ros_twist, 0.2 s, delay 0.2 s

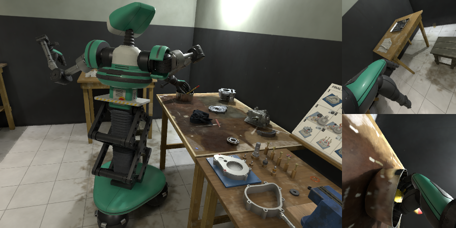R 531 -283 54, -7 -73 -68, 99 -10 0, 37, tips 15 20 124, 21 71 125, 4 72 125, -12 66 122, -28 67 109. L 242 677 227, 0 0 -100, -100 0 0, 96, tips 15 12 123, 21 -106 124, 4 -106 125, -13 -107 122, -28 -104 102. Base. Camera -1135 -585 581, 89 22 -39, 27 -96 6

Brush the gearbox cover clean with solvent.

right_twist: {linear: {x: 0.003, y: 0.006, z: 0.061}, angular: {x: 0.00, y: 0.00, z: 0.00}}
right_gripper: {position: 0.022}
right_thumb: {thumb_x: 0.000, thumb_y: 0.000, thumb_z: 0.000}
right_index: {index_x: 0.000, index_y: 0.000, index_z: 0.000}
right_middle: {middle_x: 0.000, middle_y: 0.000, middle_z: 0.000}
right_ring: {ring_x: 0.000, ring_y: 0.000, ring_z: 0.000}
right_little: {little_x: 0.000, little_y: 0.000, little_z: 0.000}
left_twist: {linear: {x: 0.000, y: 0.000, z: 0.000}, angular: {x: 0.00, y: 0.00, z: 0.00}}
left_gripper: {position: 0.096}
left_thumb: {thumb_x: 0.000, thumb_y: 0.000, thumb_z: 0.000}
left_index: {index_x: 0.000, index_y: 0.000, index_z: 0.000}
left_middle: {middle_x: 0.000, middle_y: 0.000, middle_z: 0.000}
left_ring: {ring_x: 0.000, ring_y: 0.000, ring_z: 0.000}
left_little: {little_x: 0.000, little_y: 0.000, little_z: 0.000}
cmd_vel: {linear: {x: 0.000, y: 0.000}, angular: {z: 0.00}}
